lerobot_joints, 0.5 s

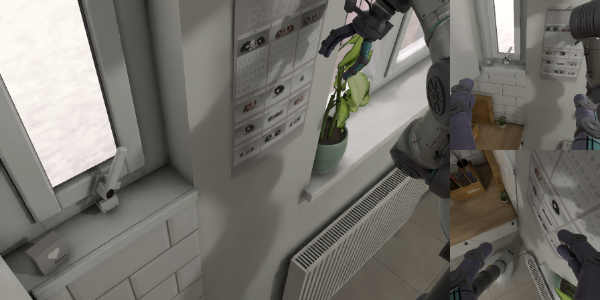R joints 148 -16 -132 112 51 -105 -11, 92 -354 1633, 51 -27 -81, -35 -93 9, 57, tips 0 -35 96, 8 34 97, -8 34 97. L joints 152 76 63 123 -5 -38 37, 250 104 1640, 19 -98 -7, -98 -18 -6, 83, tips 0 50 96, 8 -49 97, -8 -49 97. Torso joints 718. Camera 627 -32 1988, -48 -55 -69, -75 66 0
{"right_j1.pos": 147.7, "right_j2.pos": -16.1, "right_j3.pos": -131.7, "right_j4.pos": 112.3, "right_j5.pos": 50.6, "right_j6.pos": -104.8, "right_j7.pos": -11.3, "right_grip.pos": 69, "right_thumb_x.pos": 0.0, "right_thumb_y.pos": -35.1, "right_thumb_z.pos": 96.5, "right_index_x.pos": 7.6, "right_index_y.pos": 33.7, "right_index_z.pos": 97.2, "right_middle_x.pos": -7.6, "right_middle_y.pos": 33.7, "right_middle_z.pos": 97.2, "left_j1.pos": 151.5, "left_j2.pos": 76.2, "left_j3.pos": 63.3, "left_j4.pos": 123.1, "left_j5.pos": -5.4, "left_j6.pos": -38.2, "left_j7.pos": 36.8, "left_grip.pos": 100, "left_thumb_x.pos": 0.0, "left_thumb_y.pos": 50.0, "left_thumb_z.pos": 96.0, "left_index_x.pos": 7.6, "left_index_y.pos": -49.4, "left_index_z.pos": 96.7, "left_middle_x.pos": -7.6, "left_middle_y.pos": -49.4, "left_middle_z.pos": 96.7, "t1.pos": 717.5}

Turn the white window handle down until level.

{"right_j1.pos": 138.6, "right_j2.pos": -14.5, "right_j3.pos": -114.2, "right_j4.pos": 92.5, "right_j5.pos": 36.5, "right_j6.pos": -110.4, "right_j7.pos": 1.2, "right_grip.pos": 64, "right_thumb_x.pos": 0.0, "right_thumb_y.pos": -33.2, "right_thumb_z.pos": 95.6, "right_index_x.pos": 7.6, "right_index_y.pos": 30.2, "right_index_z.pos": 96.6, "right_middle_x.pos": -7.6, "right_middle_y.pos": 30.2, "right_middle_z.pos": 96.6, "left_j1.pos": 151.5, "left_j2.pos": 76.1, "left_j3.pos": 63.3, "left_j4.pos": 123.0, "left_j5.pos": -5.4, "left_j6.pos": -38.3, "left_j7.pos": 36.8, "left_grip.pos": 100, "left_thumb_x.pos": 0.0, "left_thumb_y.pos": 50.0, "left_thumb_z.pos": 96.0, "left_index_x.pos": 7.6, "left_index_y.pos": -49.4, "left_index_z.pos": 96.7, "left_middle_x.pos": -7.6, "left_middle_y.pos": -49.4, "left_middle_z.pos": 96.7, "t1.pos": 717.3}
